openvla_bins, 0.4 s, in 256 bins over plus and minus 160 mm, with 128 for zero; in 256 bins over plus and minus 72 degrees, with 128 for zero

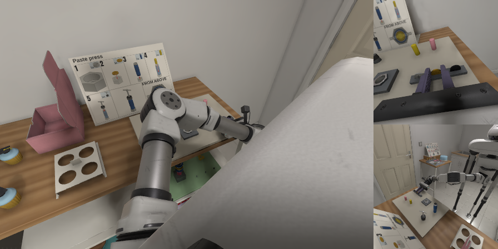R 156 -20 774, -43 -32 85, 89 -31 33, 24. Camera 1411, 0 -73 -68

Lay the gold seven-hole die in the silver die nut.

125 118 118 124 128 127 43
